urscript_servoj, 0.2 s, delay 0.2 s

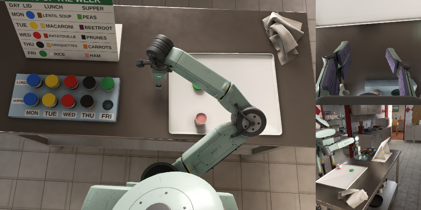R joints 57 106 -70 114 -67 101 -26, 635 28 106, 0 1 -100, -100 3 0, 66. Torso joints 619. Base. Camera 236 6 1129, 27 2 -96, 6 -100 -1
servoj([0.9911, 1.8540, -1.2181, 1.9827, -1.1631, 1.7573, -0.4545])
rq_move(115)
set_torso([0.619])
set_base([0.000, 0.000, 0.0000])

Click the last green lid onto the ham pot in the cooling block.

servoj([1.2024, 1.8503, -1.2593, 1.9415, -1.1912, 1.7436, -0.7199])
set_torso([0.618])
